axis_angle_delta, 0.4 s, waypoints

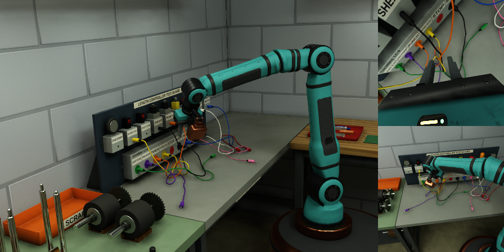R 497 456 187, 44 -18 -88, -38 -92 -1, 32. Camera -695 1761 668, 64 -72 -25, -75 -65 -5

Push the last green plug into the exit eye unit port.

position: 2.1 -12.8 -1.3; rotation: 0.02 0.06 -1.00 30.7
